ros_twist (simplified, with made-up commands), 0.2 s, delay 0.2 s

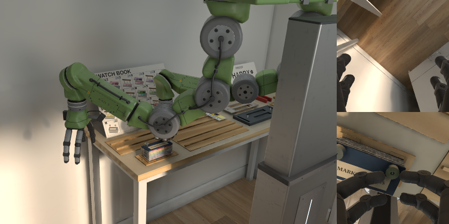R 417 125 61, -6 -3 -100, 42 -91 0, 19, tips 18 -18 131, 18 17 130, -18 17 131, -18 -17 130. L 381 509 143, 0 0 -100, -72 69 0, 126, tips 18 72 147, 18 -72 147, -18 -71 147, -18 71 147. Base. Camera -591 863 711, 74 -55 -39, -58 -82 4

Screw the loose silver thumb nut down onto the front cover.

right_twist: {linear: {x: 0.013, y: -0.012, z: -0.006}, angular: {x: 0.00, y: 0.01, z: 1.04}}
right_gripper: {position: 0.011}
right_thumb: {thumb_x: 0.000, thumb_y: 0.024, thumb_z: -0.004}
right_index: {index_x: 0.000, index_y: -0.023, index_z: 0.000}
right_middle: {middle_x: 0.000, middle_y: -0.025, middle_z: 0.000}
right_ring: {ring_x: 0.000, ring_y: 0.020, ring_z: 0.000}
left_twist: {linear: {x: 0.000, y: 0.000, z: 0.000}, angular: {x: 0.00, y: 0.00, z: 0.00}}
left_gripper: {position: 0.126}
left_thumb: {thumb_x: 0.000, thumb_y: 0.000, thumb_z: 0.000}
left_index: {index_x: 0.000, index_y: 0.000, index_z: 0.000}
left_middle: {middle_x: 0.000, middle_y: 0.000, middle_z: 0.000}
left_ring: {ring_x: 0.000, ring_y: 0.000, ring_z: 0.000}
cmd_vel: {linear: {x: 0.000, y: 0.000}, angular: {z: 0.00}}
